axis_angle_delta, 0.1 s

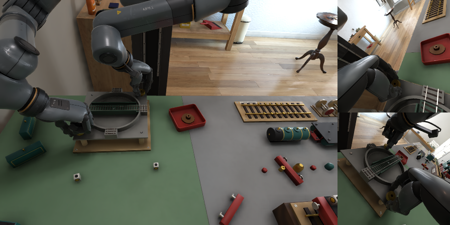R 537 -266 78, 0 0 -100, -20 98 0, 13, tips 17 26 124, 25 66 125, 6 44 75, -13 40 67. L 375 -84 80, 0 0 -100, 70 -72 0, 9, tips 19 -28 124, 25 -63 125, 6 -45 63, -14 -42 57. Base. Camera 903 -113 510, -68 18 -71, 17 98 9

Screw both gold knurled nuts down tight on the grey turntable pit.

right position: -0.1 -0.1 0.0; rotation: 0.55 -0.83 -0.04 0.1; gripper: 0.7; thumb: 0.0 0.3 0.0; index: -0.1 -0.4 0.0; middle: 0.0 0.0 0.0; ring: 0.0 0.0 0.0
left position: -0.5 -0.4 0.1; rotation: 0.02 0.04 -1.00 0.8; gripper: 0.9; thumb: 0.0 0.0 0.0; index: 0.0 -0.1 0.0; middle: 0.0 0.0 0.0; ring: 0.0 0.0 0.0
base: 0.0 0.0 0.0
